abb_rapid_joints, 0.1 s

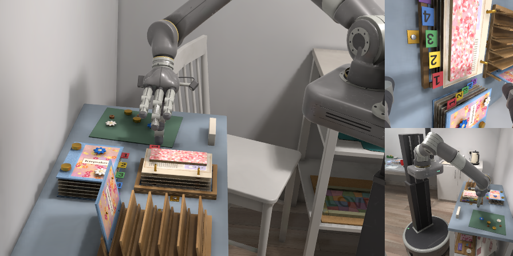R joints 23 68 51 96 -29 58 -118, 511 272 99, -38 52 -76, -42 64 65, 152, tips 0 -91 176, 30 125 157, 0 90 178, -30 125 157. Torso joints 830. Base. Camera -428 1441 866, 51 -73 -45, -79 -60 7
MoveAbsJ [23.5,67.6,51.1,96.1,-29.1,58.0,-118.1], vmax, fine, tool0;
g_MoveTo 152.3;
Set_thumb [0.0,-91.4,176.4];
Set_index [30.3,124.8,156.9];
Set_middle [0.0,89.8,178.4];
Set_ring [-30.3,124.6,157.0];
Set_torso [829.9];
Set_base [0.0,0.0,0.0];

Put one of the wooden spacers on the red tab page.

MoveAbsJ [22.5,67.3,50.5,94.5,-30.2,59.2,-118.9], vmax, fine, tool0;
g_MoveTo 143.5;
Set_thumb [0.0,-82.3,176.0];
Set_index [30.3,124.4,157.3];
Set_middle [0.0,80.3,178.5];
Set_ring [-30.3,124.5,157.1];
Set_base [0.2,0.0,0.0];
